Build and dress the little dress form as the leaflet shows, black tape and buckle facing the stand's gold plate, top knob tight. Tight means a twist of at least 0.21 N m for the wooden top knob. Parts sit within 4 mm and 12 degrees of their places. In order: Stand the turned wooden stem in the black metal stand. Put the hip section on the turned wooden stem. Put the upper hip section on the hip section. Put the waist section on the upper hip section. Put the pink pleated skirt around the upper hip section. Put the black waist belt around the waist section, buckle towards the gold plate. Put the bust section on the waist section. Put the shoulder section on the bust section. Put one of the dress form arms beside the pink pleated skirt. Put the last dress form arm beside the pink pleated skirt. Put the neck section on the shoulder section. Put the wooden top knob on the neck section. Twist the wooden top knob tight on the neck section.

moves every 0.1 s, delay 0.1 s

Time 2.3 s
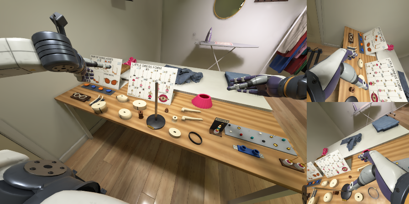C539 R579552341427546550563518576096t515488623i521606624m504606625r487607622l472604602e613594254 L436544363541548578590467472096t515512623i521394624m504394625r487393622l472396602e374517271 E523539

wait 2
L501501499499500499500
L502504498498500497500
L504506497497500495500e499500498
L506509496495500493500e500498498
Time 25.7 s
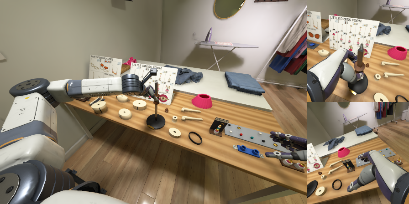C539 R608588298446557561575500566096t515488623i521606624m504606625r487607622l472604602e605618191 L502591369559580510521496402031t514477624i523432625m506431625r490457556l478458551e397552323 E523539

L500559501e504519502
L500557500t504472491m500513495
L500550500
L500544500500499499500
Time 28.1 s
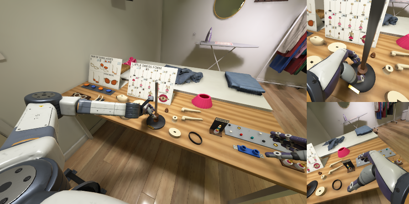C539 R608589298446557561575500566096t515488623i521606624m504606625r487607622l472604602e605618191 L498619368559580511522496403048t515485624i524422625m507422625r490460565l478460558e397564322 E523539

L491480498l500500501
Ll501500501
hold
hold
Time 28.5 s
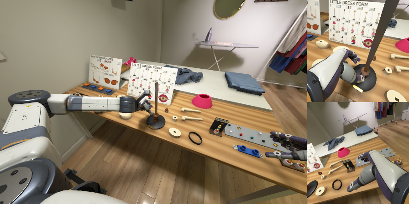C539 R608589298446557561575500566096t515488623i521606624m504606625r487607622l472604602e605618191 L495612367559580511522496403048t515485624i524422625m507421625r490460566l479460559e392560318 E523539

hold
Lt500503501i500496501m500498501r500500501
Lt500511501i499487501m499491501r500502512l501502506
Lt500520500i498480500m498482501r498492537l501501525
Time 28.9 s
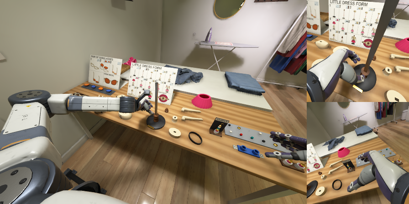C539 R608589298446557561575500566096t515488623i521606624m504606625r487607622l472604602e605618191 L495612367559580511522496403053t515487625i524419626m507420626r490460567l479461560e392560318 E523539

Lt500522498i497481499m498477500r496459553l497477545
Lt500516497m498482499r495433539l490443538
Li499493498r498445515l493442516
Lr502473499l496460496
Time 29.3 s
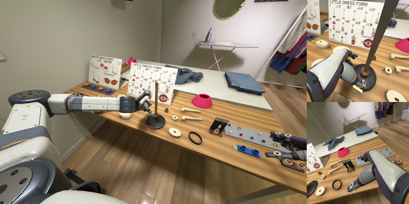C539 R608589298446557561575500566096t515488623i521606624m504606625r487607622l472604602e605618191 L495612367560580510522496403096t515510623i521397625m504395626r485409624l473422610e392560318 E523539

Lr502492498l500484494
hold
Ll500498499
Ll500499499
L495498505500501500500
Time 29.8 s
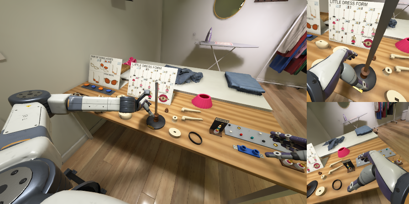C539 R608589298446557561575500566096t515488623i521606624m504606625r487607622l472604602e605618191 L495612367559580510522496403096t515512623i521394624m504394625r487394622l472396603e392560318 E523539

L483495517501504499500
L472495530502508498500
L467502537502511497500
L469507538502513497500
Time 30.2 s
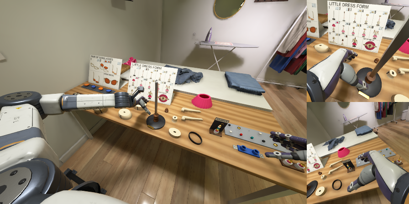C539 R608589298446557561575500566096t515488623i521606624m504606625r487607622l472604602e605618191 L487611375561579507515498401096t515512623i521394624m504394625r487394622l472399604e388559314 E523539

L474509534502513497500
L477508531503513496500e499494500
L479506527503511497500e502495503
L481504525503509497500e503501503
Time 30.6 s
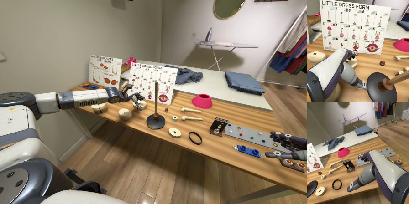C539 R608589298446557561575500566096t515488623i521606624m504606625r487607622l472604602e605618191 L477614388566575497496500400096t515512623i521394624m504394625r487394622l472399604e385558311 E523539

L483505522502508498500e503511502
L483504522501509498500e505516504
L480506526501510497500e509522507
L477507533502511496500e515529510
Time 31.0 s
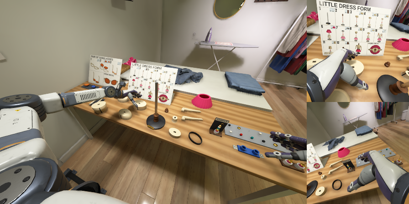C539 R608589298446557561575500566096t515488623i521606624m504606625r487607622l472604602e605618191 L470615398567573491484502401096t515512623i521394624m504394625r487394622l472399604e386560313 E523539

L478512532502510497500e520528514
L485517525501507498500e522522516
L493513515501504499500
L498506506
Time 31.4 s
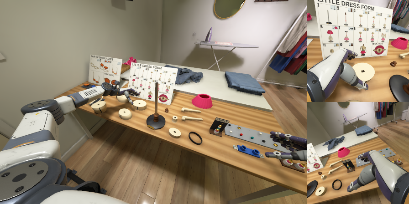C539 R608589298446557561575500566096t515488623i521606624m504606625r487607622l472604602e605618191 L463621409569571484472505404096t515512623i521394624m504394625r487394622l472399604e394571318 E523539

hold
hold
hold
hold
hold
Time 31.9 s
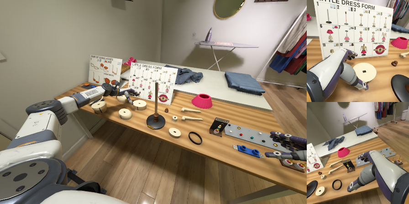C539 R608589298446557561575500566096t515488623i521606624m504606625r487607622l472604602e605618191 L462622410569571484472505404096t515512623i521394624m504394625r487394622l472398604e395572319 E523539

hold
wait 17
L506512498
L512523497500500499500
L515528496
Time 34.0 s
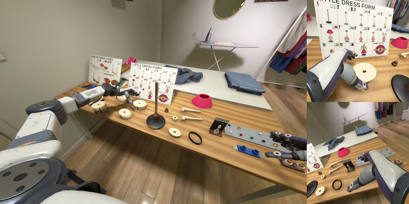C539 R608589298446557561575500566096t515488623i521606624m504606625r487607622l472604602e605618191 L463623410569571484472506404096t515512623i521394624m504394625r487394622l472398603e396573319 E523539

L513523497
L511518497
L508513498
L504508499
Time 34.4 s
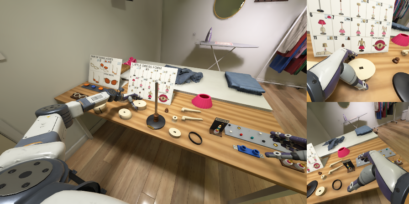C539 R608589298446557561575500566096t515488623i521606624m504606625r487607622l472604602e605618191 L468632408569570484472506404096t515512623i521394624m504394625r487394622l472397603e399578320 E523539

hold
hold
Lt500489502i500508502m500505500r500505500l500504502
Li500510502
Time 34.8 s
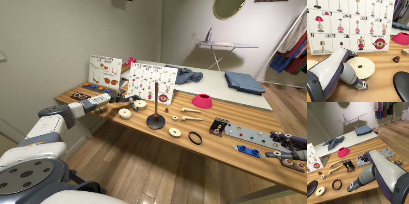C539 R608589298446557561575500566096t515488623i521606624m504606625r487607622l472604602e605618191 L469634408569570484472506404096t515512623i521394624m504394625r487394622l472397603e400579320 E523539

Lt500491501i500508501m500505500r500505500l500505502
Lt500495500i500504500m500505500r500505500l500505502
Lt500501500i500498500m500505500r500505500l500505502
Lt500501500m500505500r500505500l500506501
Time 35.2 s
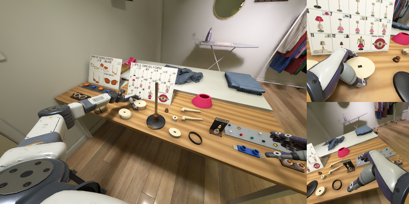C539 R608589298446557561575500566096t515488623i521606624m504606625r487607622l472604602e605618191 L469634408569570484472506404084t515501624i521403625m504401625r488401622l473408608e400579320 E523539

Li500499500m500505500r500505500l499505501
Li500499500m500505500r500505500l499502500
Lt500498500m501500500r500502500l499494498
Lt500486501i500505501m500501500l499489497
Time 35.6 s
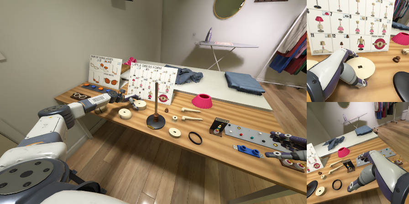C539 R608589298446557561575500566096t515488623i521606624m504606625r487607622l472604602e605618191 L469634408569570484472506404085t515504624i521401626m504406625r488408622l473417611e400579320 E523539

Lt501474501i500512502m500505500
Lt501469500i500515502m500509500r500505500
Lm500511500
Lt501472498i500515501m500512499r500506500l500499500
Lr500506500
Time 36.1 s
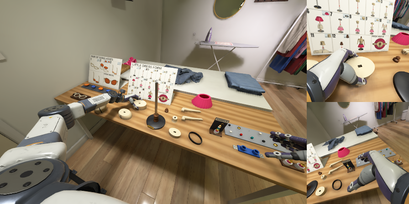C539 R608589298446557561575500566096t515488623i521606624m504606625r487607622l472604602e605618191 L469634408569570484472506404079t516498625i521404626m504405625r487407621l472407608e400579320 E523539

Lt500471498i500513501r501506500
Lm501510500
hold
L501493499
L501481499
L502465498
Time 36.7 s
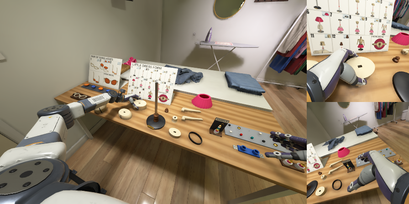C539 R608589298446557561575500566096t515488623i521606624m504606625r487607622l472604602e605618191 L470633408569570484472505404079t516499625i521405626m504405625r488408621l472407608e399579320 E523539

L503453497500501500500e488473499
L506446495500502500500
L507444493500502500500
L509445491500503500500
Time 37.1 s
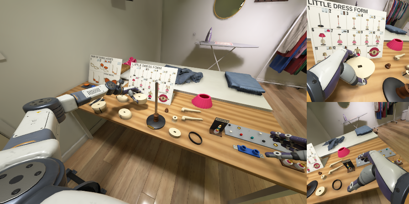C539 R608588298446557561575500566096t515488623i521606624m504606625r487607622l472604602e605618191 L471614406569570483471506405079t516499625i521405626m504405625r488408621l472407608e395570319 E523539

L510444491500504500500
L511444491500504500500
L511444490500504500500e498481500
L512446488500504500500e500481502
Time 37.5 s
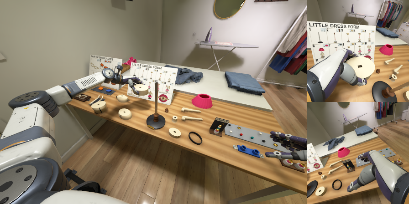C539 R608588298446557561575500566096t515488623i521606624m504606625r487607622l472604602e605618191 L475591402568571480466506406079t516499625i521405626m504405625r488408621l472407608e392562318 E523539

L513445487500505499500e501482502
L515448486500505499500
L516448484500506500500
L518449481500506500500
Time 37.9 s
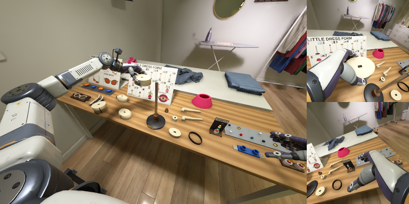C539 R608589298446557561575500566096t515488623i521606624m504606625r487607622l472604602e605618191 L481570397567570476460506408079t516499625i521405626m504405625r488408621l472407608e393555319 E523539

L519451478500506500500
L523456473500507499500
L526462468500507499500e506487504
L528474464500507500500e503488501
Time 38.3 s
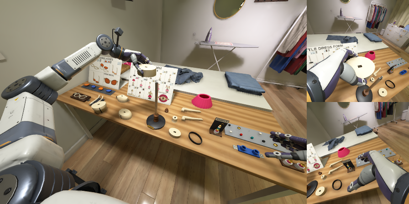C539 R608589298446557561575500566096t515488623i521606624m504606625r487607622l472604602e605618191 L489551387565570470452506412079t516499625i521405626m504405625r488408621l472407608e395549321 E523539

L529487461500507500500e501492500
L526501464500506499500
L518512474500504499500
L510515485t499471498m500510500
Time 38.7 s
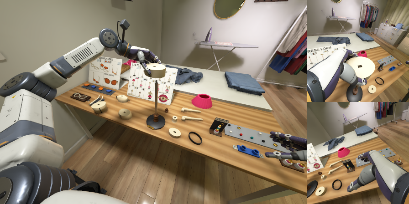C539 R608589298446557561575500566096t515488623i521606624m504606625r487607622l472604602e605618191 L500547372562570465445507417079t516499625i521405626m504405625r488408621l472407608e396546321 E523539

L504509494
hold
hold
hold
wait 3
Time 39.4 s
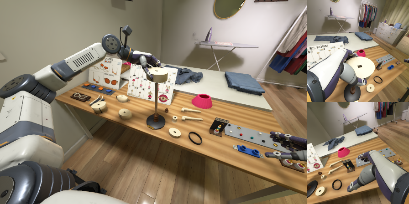C539 R608589298446557561575500566096t515488623i521606624m504606625r487607622l472604602e605618191 L502550369562570464444507417079t515499624i521405626m504405625r488408621l472407608e395548321 E523539

L501501499500500502500
L502503499500499503500
L502507499
L501511499
L500514499
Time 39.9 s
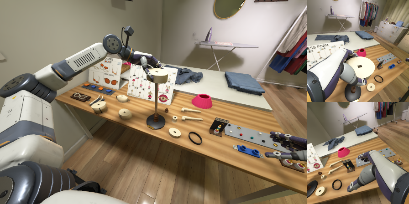C539 R608589298446557561575500566096t515488623i521606624m504606625r487607622l472604602e605618191 L502552369560571465445505417079t515499624i521405626m504405625r488408621l472407608e395548321 E523539

L500514500
L500509500
L500503500
hold
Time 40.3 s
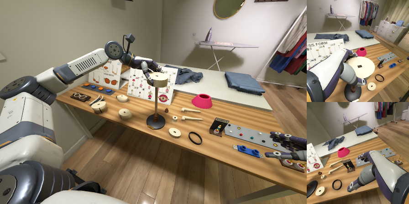C539 R608589298446557561575500566096t515488623i521606624m504606625r487607622l472604602e605618191 L502557369560571464445505417079t515499624i521405626m504405625r488408621l472407608e394549320 E523539

hold
hold
L500523500
L500546500
L499561500e494515493
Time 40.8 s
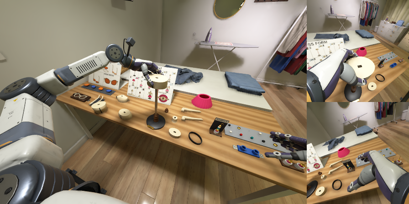C539 R608589298446557561575500566096t515488623i521606624m504606625r487607622l472604602e605618191 L502563369560572465445505417079t515499624i521405626m504405625r488408621l472407608e394550320 E523539

L499559500
L499559500
L500559499
L500558500
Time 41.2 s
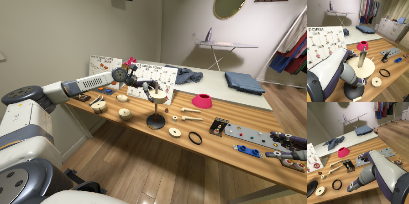C539 R608589298446557561575500566096t515488623i521606624m504606625r487607622l472604602e605618191 L502586369560571464445505417079t515499624i521405626m504405625r488408621l472407608e392557318 E523539

L500555500
L499549500e503513501
L499542499
L500532500501500501500
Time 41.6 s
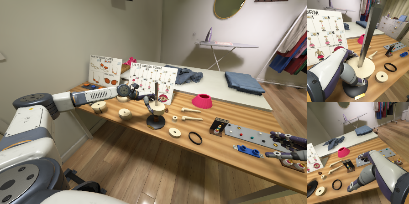C539 R608589298446557561575500566096t515488623i521606624m504606625r487607622l472604602e605618191 L502608369561571464445505417079t515499624i521405626m504405625r488408621l472407608e393564318 E523539

L500525499
L500514499
L499505500
Lt501472499i498512502r501507501
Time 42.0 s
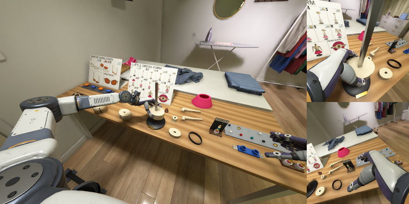C539 R608589298446557561575500566096t515488623i521606624m504606625r487607622l472604602e605618191 L502617369560572465445506417079t515499624i521405626m504405625r488408621l472407608e394567319 E523539

hold
hold
Lr501506500
hold
hold
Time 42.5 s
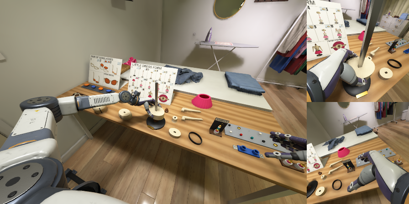C539 R608589298446557561575500566096t515488623i521606624m504606625r487607622l472604602e605618191 L502617369560572465445506417079t516499625i520404626m504405625r488408622l472407608e394568319 E523539

Lt500486501i500506501m500505500r500503500
Lt500501500i501500500m500501500r500500501
Lt500502500i500498500m500498500r500498500l500498499
Lt500503500i500496500m500496500r500496500l500496498
Lt500511499i500495499m500490500r500489500l500489494
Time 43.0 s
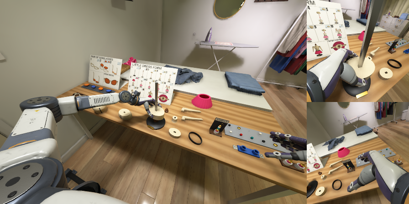C539 R608589298446557561575500566096t515488623i521606624m504606625r487607622l472604602e605618191 L502617369560572465445506417084t515501624i520401626m504403625r488406622l472406607e394568319 E523539

Li501494498l500490495
Lt500506499m500495500r500493500l500495498
hold
Li501500500l500501500
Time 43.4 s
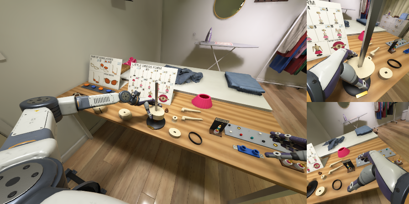C539 R608589298446557561575500566096t515488623i521606624m504606625r487607622l472604602e605618191 L502617369560572465445506417096t515511623i521395624m504394625r488395622l472396602e394567319 E523539

hold
hold
hold
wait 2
L497494501
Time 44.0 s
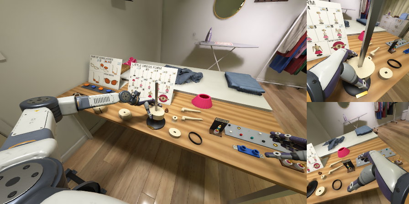C539 R608589298446557561575500566096t515488623i521606624m504606625r487607622l472604602e605618191 L502617369560572465445506417096t515511623i521395624m504394625r487395622l473400604e394567319 E523539

L492483505
L486470509
L481461511
L472465513m500501500
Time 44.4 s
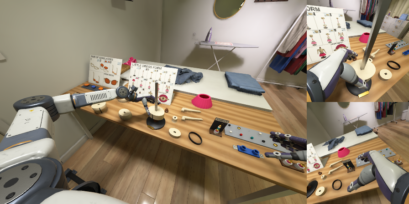C539 R608589298446557561575500566096t515488623i521606624m504606625r487607622l472604602e605618191 L498609371560572465445506417096t515511623i521395624m504394625r487395622l473400604e392566318 E523539

L461481514501500501500
L453499514502500502500
L450511513502501502500
L450518512502501503500e488497487
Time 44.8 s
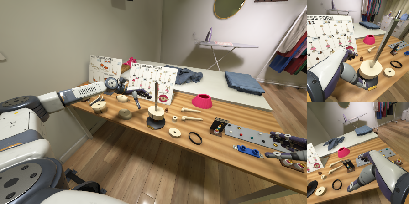C539 R608589298446557561575500566096t515488623i521606624m504606625r487607622l472604602e605618191 L482603377559574466445506417096t515511623i521395624m504395625r488395622l473400604e386563313 E523539

L450520512503500503500
L450519512504500504500
L449519512504500504500
L449517512504500504500
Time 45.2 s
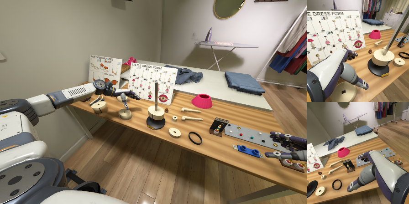C539 R608589298446557561575500566096t515488623i521606624m504606625r487607622l472604602e605618191 L461610382555578470444507418096t515511623i521395624m504395625r488395622l473400604e382562307 E523539

L449518512503500503500
L456520510502500503500
L468524507
L481521504501500502500
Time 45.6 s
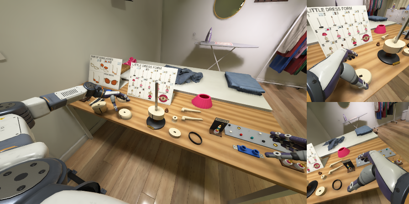C539 R608589298446557561575500566096t515488623i521606624m504606625r487607622l472604602e605618191 L442618386552581473444508418096t515511623i521395624m504395625r488395622l473400604e380563305 E523539

L492512501
hold
hold
hold
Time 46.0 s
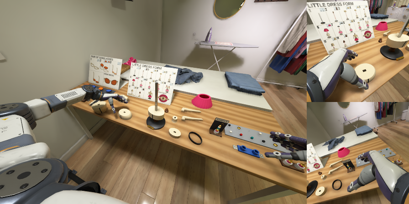C539 R608589298446557561575500566096t515488623i521606624m504606625r487607622l472604602e605618191 L439622387551582473444508418096t515511623i521395624m504395625r488395622l473400604e380564305 E523539

hold
L504512498
L509524496500499499500
L512529494
L510525495
